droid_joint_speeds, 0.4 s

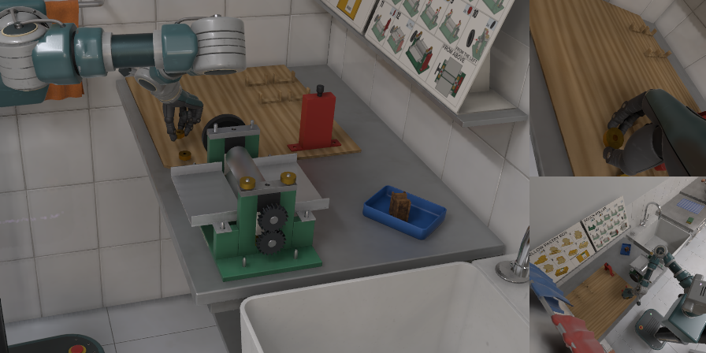R joints 97 20 -123 123 35 -54 91, 409 84 897, 0 0 -100, 79 61 0, 22, tips 15 27 125, 24 64 126, 6 64 125, -10 40 59, -21 40 53. Torso joints 720. Base. Camera -19 -1477 1739, 33 79 -51, 93 -36 6

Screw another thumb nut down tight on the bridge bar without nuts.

[0.04, 0.02, 0.01, 0.01, 0.04, 0.01, -0.02, 0.93, 0.000, 0.000, 0.000, 0.000, 0.000, 0.000, 0.000, 0.000, 0.000, 0.000, 0.002, -0.003, -0.001, 0.002, -0.002, 0.000, 0.000, 0.000, 0.000]
